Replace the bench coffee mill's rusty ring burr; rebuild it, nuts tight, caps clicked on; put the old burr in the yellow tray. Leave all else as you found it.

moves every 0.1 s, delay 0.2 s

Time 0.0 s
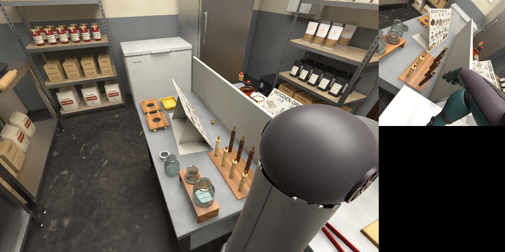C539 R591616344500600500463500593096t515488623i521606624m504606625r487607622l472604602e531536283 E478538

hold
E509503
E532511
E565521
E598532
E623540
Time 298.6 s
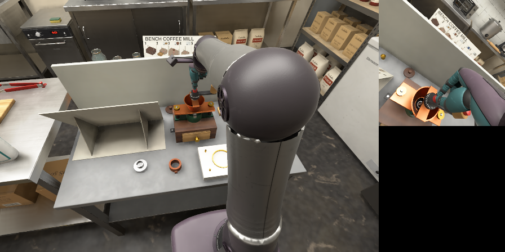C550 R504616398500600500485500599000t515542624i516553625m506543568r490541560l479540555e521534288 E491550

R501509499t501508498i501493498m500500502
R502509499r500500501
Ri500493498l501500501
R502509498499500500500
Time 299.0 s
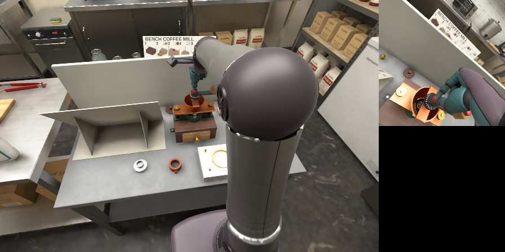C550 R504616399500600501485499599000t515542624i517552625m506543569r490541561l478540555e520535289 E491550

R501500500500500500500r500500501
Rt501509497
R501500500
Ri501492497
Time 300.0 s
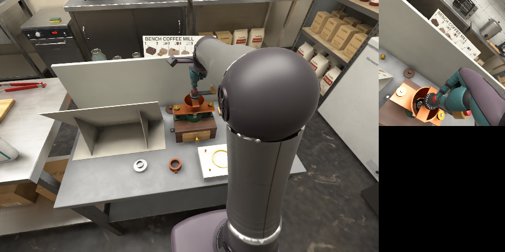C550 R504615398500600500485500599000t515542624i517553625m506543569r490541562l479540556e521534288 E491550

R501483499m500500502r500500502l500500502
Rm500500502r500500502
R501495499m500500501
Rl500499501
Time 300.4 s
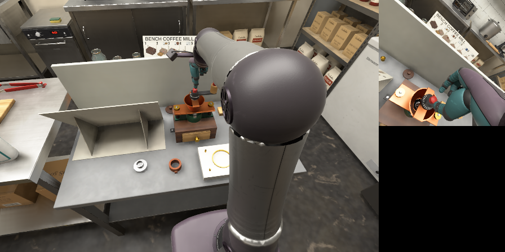C550 R504610398500600500485500599015t515526624i515568625m506543573r490541564l478540558e522534286 E491550

Rr500499501
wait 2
Rt500497501i500504501m500500502
Rt500488502i500515502m499502517
Rt500475501i503525501m498521539
Rt500469499i506530499m499544547
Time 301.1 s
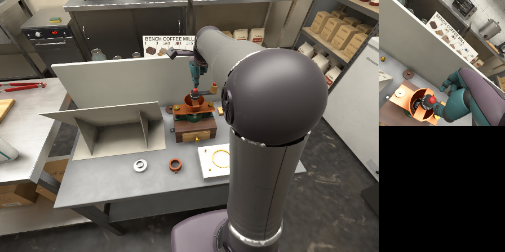C550 R504610398500600500485500599019t515523625i515571626m506543576r490540566l478539559e522534286 E491550

Rt500474497i505522497m499554533
Ri506513497m502545512
Rm502525501
hold
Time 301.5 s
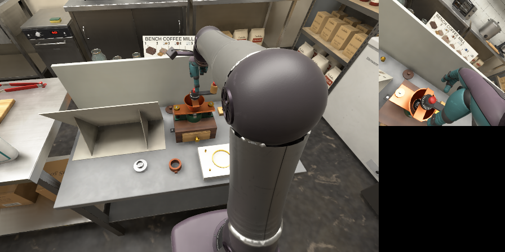C550 R504610398500600500485500599091t515491624i521603625m505590626r490540566l478539559e522534286 E491550

R501499498t500503501i501496501m500496500
R498500490500498501500t500512502i500485502m500488500
R494502479500494501500i500486501
R488508465499489502500t500512500i500494500m500495500
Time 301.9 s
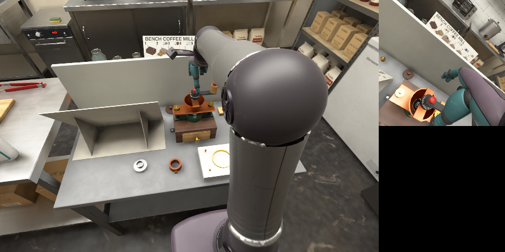C550 R504610398500600500485500599096t515489623i524603625m506603625r490540566l478539559e522534286 E491550

R485515455499484502500t500502500i500497500m500495500
R484527451498482502500t500502500i500499500
R484537453498481503500t500503500i500496500m500497500
R485545457498481503500t500501500i500499500
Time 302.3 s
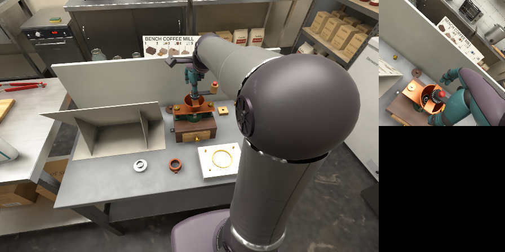C550 R500613386498600499472500596077t515501625i524592625m506593625r490540566l478539559e527532278 E491550

R487549461498481503500t500505500i500497500m500496499
R488551463498482503500t500500499i500501500m500499500
R488552464498482503500m500501500
R488553464498482503500t500498500
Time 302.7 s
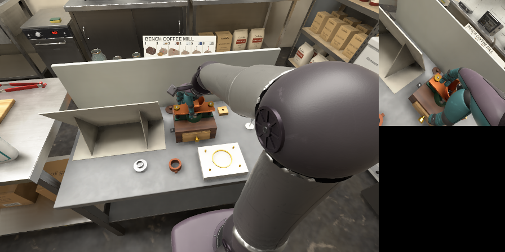C550 R495628372496600496451501587070t515504625i524589625m506589625r490540566l478539559e528532278 E491550

R488552464499482503500m500501500
R488552464499482503500
R488552464499482503500
R488552465499482503500
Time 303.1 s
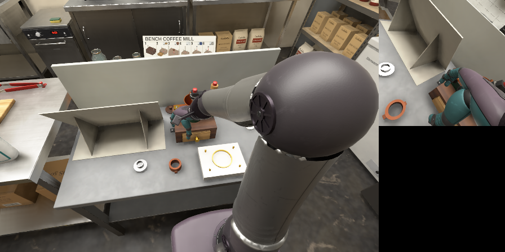C550 R490647360494600493434501575073t515503625i524590625m506591625r490540566l478539559e529533286 E491550

R489550466499482503500e498515545
R491543471499484502500
R492533477499488502500
R495520486500493501500
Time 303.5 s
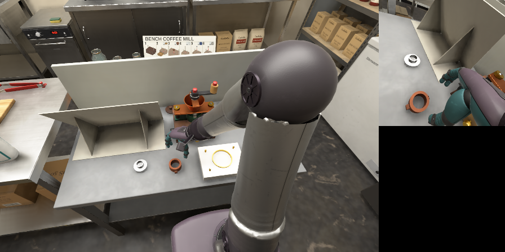C550 R486664348493599489420500560073t515503625i524590625m506591625r490540566l478539559e528538300 E491550

R498510492
hold
R501500498500499500500
hold
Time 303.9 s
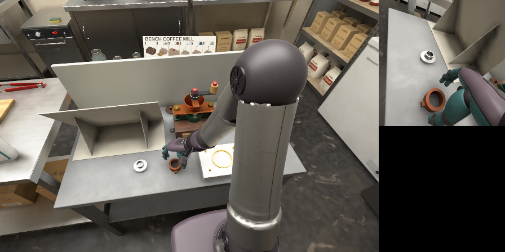C550 R484671343493599488415500553073t515503625i524590625m506591625r490540566l478539559e528540305 E491550

R501499500
hold
hold
hold
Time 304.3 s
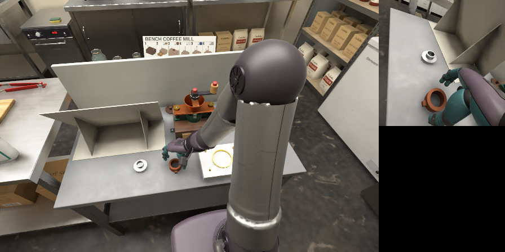C550 R484672343493599488415500552073t515503625i524590625m506591625r490540566l478539559e528540305 E491550

R501505499t500502500i500497500m500496500
R501510500t500503500i500495500m500495500
R500514500t500504500m500495500
R500514500t500504500i500495500m500495500
R500510500t500504500i500495500m500495500
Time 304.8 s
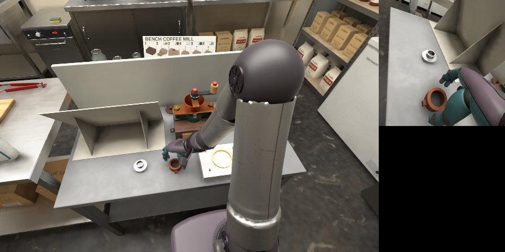C550 R484674343493599488415500552067t515505625i524587625m506587625r490540566l478539559e527542308 E491550

Ri500495500m500495500
Rt500504500i500495500m500495500
R501500499i500495500m500495500
Rt500504500i500495500m500495500
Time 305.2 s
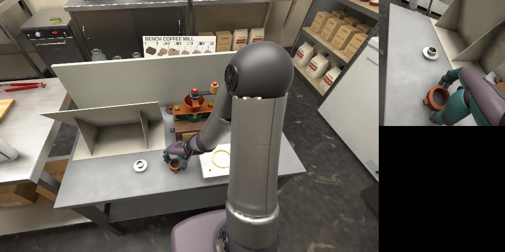C550 R484677343493599488415500552058t515509625i524581625m506581625r490540566l478539559e527544311 E491550

Rt500504500i500495500m500495500
Rt500504500i500501500m500501500
Rt500501500i500499500m500499500
Rt501512498i499494499m500494498r500500499l501500499
Rt502524496i499487498m500488497r500500497l501500497
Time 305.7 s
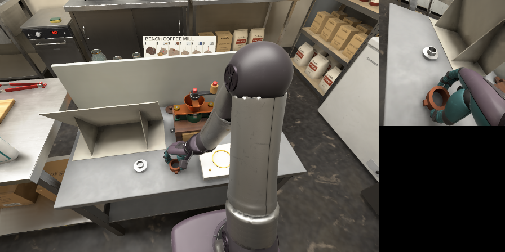C550 R484677343493599488415500552049t515513625i524577625m506577625r490540566l478539559e527544311 E491550

Rt502532493i499484497m500484496
Rm500485496r500500497
Rt502533492i498483496m499483495r500500497l501501497
hold
Rr500500497
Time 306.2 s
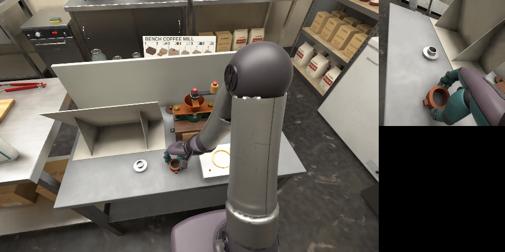C550 R484677343493599488415500552046t515515624i524575625m506575625r490540562l479539556e527544311 E491550

Rr500500497l500500498
R501492499
R501478499
R506462500500501500500r500501498l500501498
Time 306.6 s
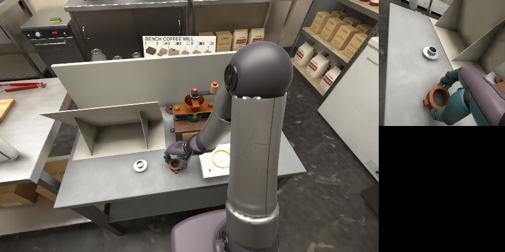C550 R484677343493599488415500552045t515515625i524575625m505575625r490540559l479540553e527543311 E491550

R515447502500503500500
R528441504500505500500
R539441505499506500500r499501499l500501499
R546444506499507500500
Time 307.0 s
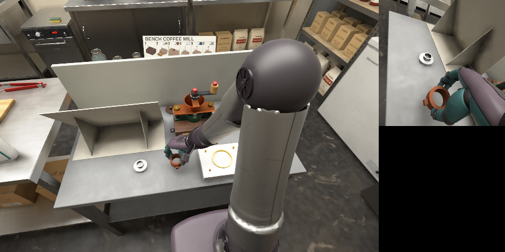C550 R488662344492599489416500554045t515515625i524575625m505575625r491541557l479541551e530535294 E491550

R549446507499508500500
R550446508499508499500r500502499
R551446508499508499500
R551445508499508499500
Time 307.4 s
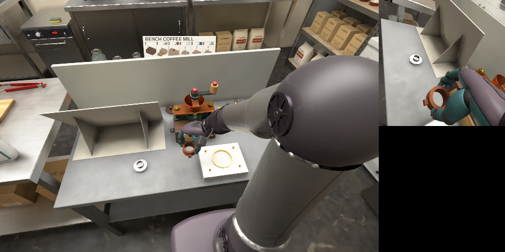C550 R503643347491599489421500561045t515514625i524575625m505575625r490542556l478542551e533531275 E491550

R551446508500508500500
R550446508500508500500
R550446508499508500500
R550445508499508500500
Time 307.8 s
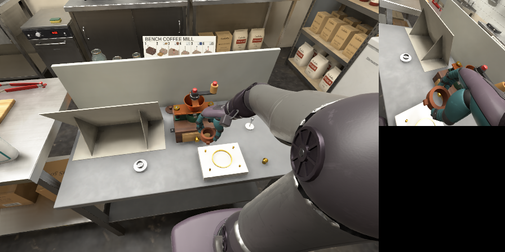C550 R520625350490599490427500569045t515514625i524575625m505575625r490543556l478542551e533531264 E491550

R550445508499508500500
R550446508500508500500
R549446508500508499500
R544452507500507499500
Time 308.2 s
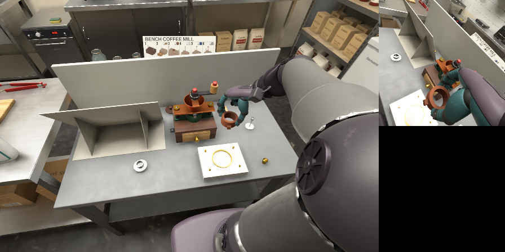C550 R537607353489599490434500575045t515514625i524575625m505575625r490543556l478542551e532531261 E491550

R536460506499506500500
R525473503499504500500
R513485501
R505494500
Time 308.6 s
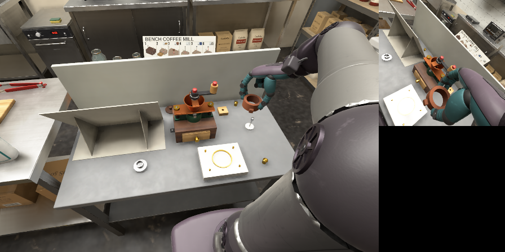C550 R550592355489599490440501580045t515514625i524575625m505575625r490543556l478542551e532531264 E491550

hold
hold
hold
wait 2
R500500500
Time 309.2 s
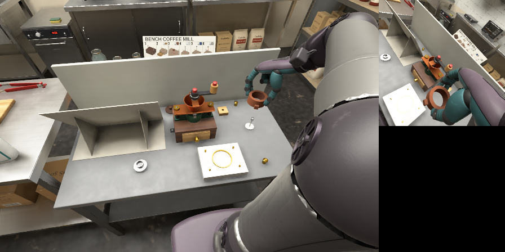C550 R551591355489599490440501580045t515514625i524575625m505575625r490543556l478542551e533531264 E491550

hold
hold
Rt501533491m501484495
R500499499
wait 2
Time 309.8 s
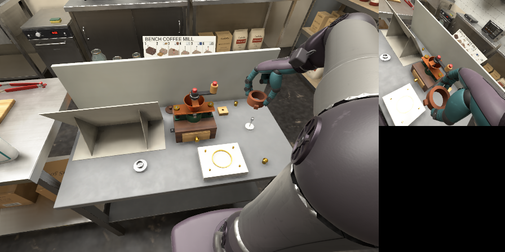C550 R551591356489599490440501580045t514515624i524575625m507575625r490543556l478542551e533531265 E491550

B499497502
B497492506
B495485510
B493479515
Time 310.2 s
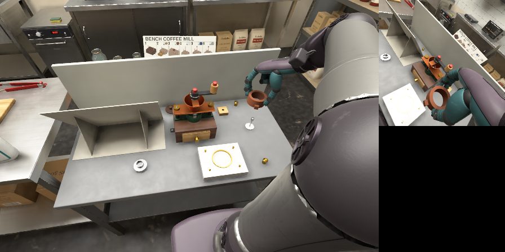C550 R551591355489599490440501580045t514515624i524575625m507575625r490543556l478542551e533531264 E491550

Rt504532492m499483495 B491473519
B489467523
B487462526
B486457530
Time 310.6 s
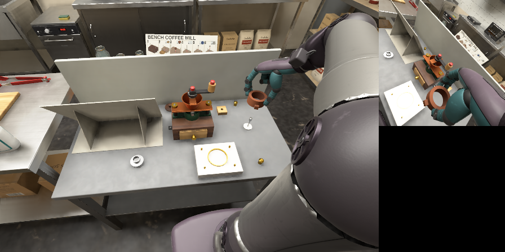C550 R551591355489599490440501580045t514515624i524575625m506575625r490543556l478542551e533531264 E491550

B484452533
B483448536
B482444539
B481441541
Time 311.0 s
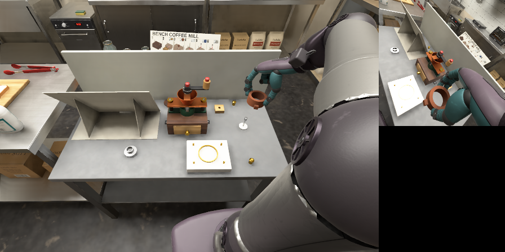C550 R551591355489599490440501580045t515514624i524575625m506575625r490543556l478542551e533531264 E491550

B481437543
B480435545
B479433547
B479431548
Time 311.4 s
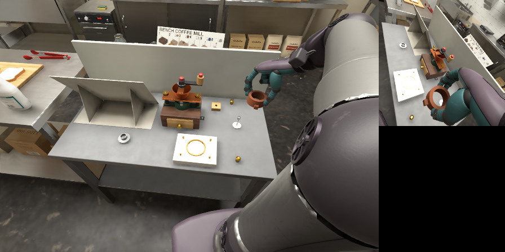C550 R551591355489599490440501580045t515514624i524575625m506575625r490543556l478542551e533531264 E491550

B479430548
B479430548
B478431548
R500499500 B478432548
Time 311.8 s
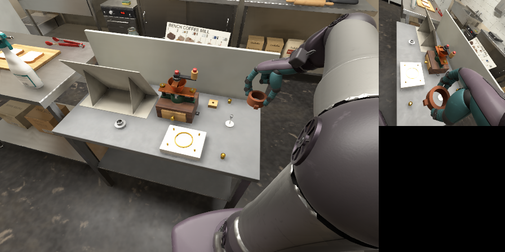C550 R551591356489599490440501580045t515514624i524575625m506575625r490543556l478542551e529531265 E491550

B479433547
B480434546
B481436544
B481440541
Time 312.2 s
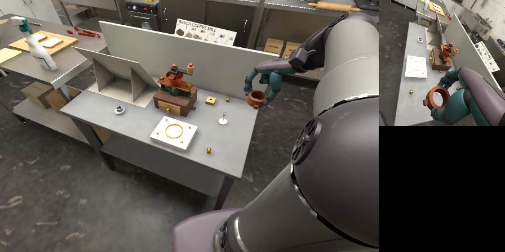C550 R551591356489599490440501580045t515514624i524575625m506575625r490543556l478542551e533531265 E491550

B482444539
B483447537
B484451534
B486456530
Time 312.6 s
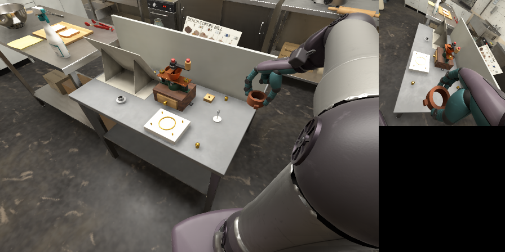C550 R551591356489599490440501580045t515514624i524575625m506575625r490543556l478542551e532531265 E491550

B487462527
B489467524
B491472520
B493478515
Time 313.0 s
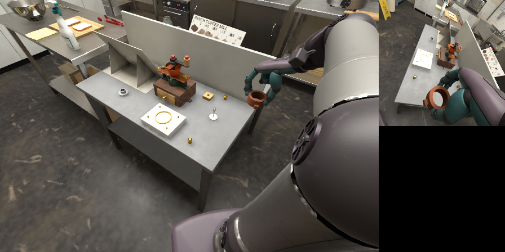C550 R551592356489599490440501580045t515514624i524575625m506575625r490543556l478542551e530531265 E491550

B494484511
B496490507
hold
B500498501
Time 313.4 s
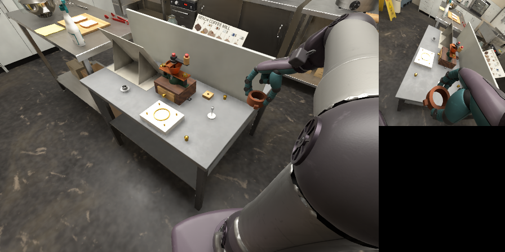C550 R551591356489599490440501580045t515514624i524575625m506575625r490543556l478542551e532531265 E491550

B502494502
B503489505
B504484507
B505479508
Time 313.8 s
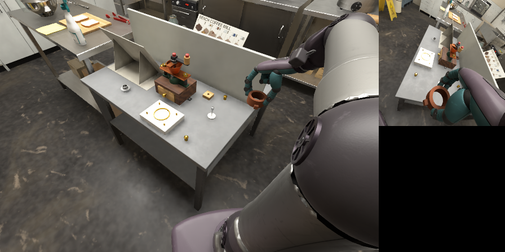C550 R551591356489599490440501580045t515514624i524575625m506575625r490543556l478542551e533531265 E491550

B506475510
B507471512
B508467514
B509463515
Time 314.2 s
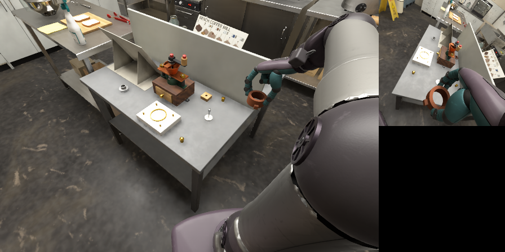C550 R551591356489599490440501580045t515514624i524575625m506575625r490543556l478542551e533531265 E491550

B510459517
B511455518
Rt504533492 B511452520
B512449521
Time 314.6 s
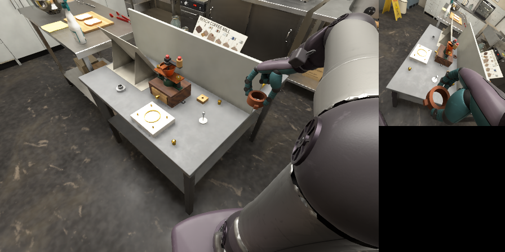C550 R551591356489599490440501580045t515514624i524575625m506575625r490543556l478542551e533531265 E491550

B514445523
B515442524
B515440525
B516438526
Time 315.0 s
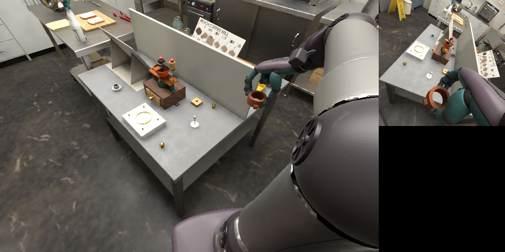C550 R551591356489599490440501580045t516514624i524575625m506575625r490543556l478542551e533531265 E491550

B517435527
B517433528
B517431528
B518430529
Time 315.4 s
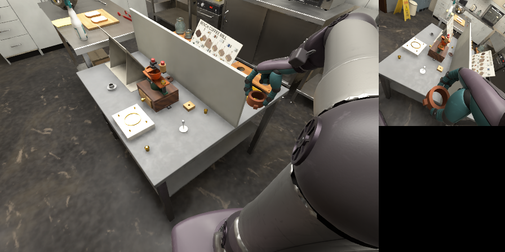C550 R551591356489599490440501580045t516514624i524575625m506575625r490543556l478542551e533531264 E491550

B518429530
Rt501533492 B519428530
B519428530
B519427530
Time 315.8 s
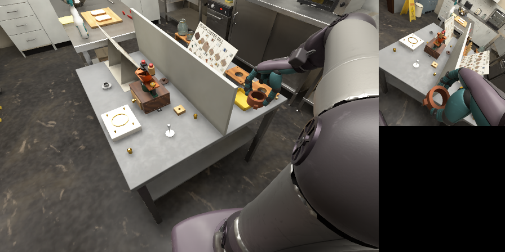C550 R551591356489599490440501580045t516514624i524575625m506575625r490543556l478542551e529531263 E491550

B518427530
B518428530
B518429530
B518429529
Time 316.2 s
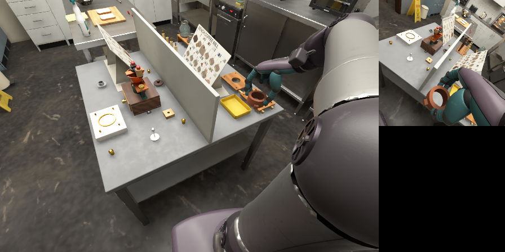C550 R551591356489599490440501580045t515514624i524575625m506575625r490543556l478542551e532531265 E491550

B518430529
B518432528
B517434528
B516435527
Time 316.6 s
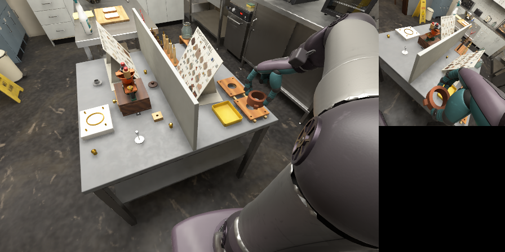C550 R551591356489599490440501580045t515514624i524575625m506575625r490543556l478542551e532531265 E491550

B516437526
B515440525
B514443524
B514446522
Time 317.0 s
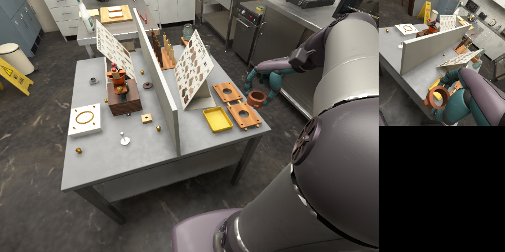C550 R551591356489599490440501580045t515514624i524575625m506575625r490543556l478542551e532531264 E491550

B513449521
B512453520
B511456518
B510460516
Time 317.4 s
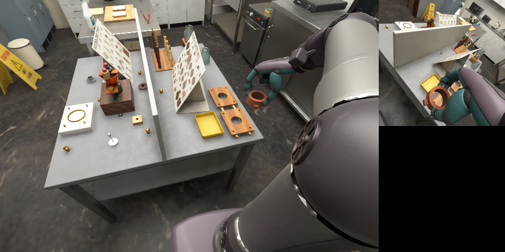C550 R551592356489599490440501580045t515514624i524575625m506575625r490543556l478542551e532531264 E491550

B508464515
B507468513
B507472512
B506476510
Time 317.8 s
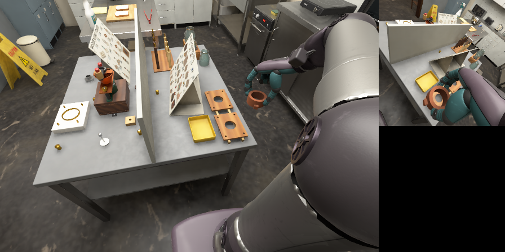C550 R551591356489599490440501580045t515514624i524575625m506575625r490543556l478542551e532531264 E491550

B504481508
B503486506
B502490504
B502494502
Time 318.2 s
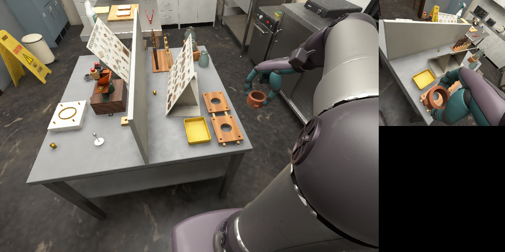C550 R551592356489599490440501580045t515514624i524575625m506575625r490543556l478542551e532531264 E491550

hold
hold
hold
hold
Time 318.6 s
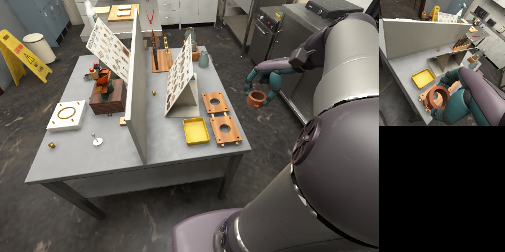C550 R551591356489599490440501580045t515514624i524575625m506575625r490543556l478542551e533531264 E491550

hold
R494508505
R487518511
R478531518
R472539524500501500500
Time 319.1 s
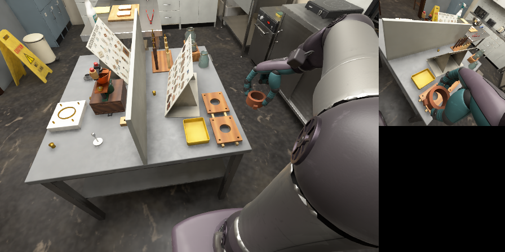C550 R549594357489599490440501580045t515514624i524575625m506575625r490543556l478542551e533531265 E491550

R467545527
R466547528
R466548528501501499500
R466548528
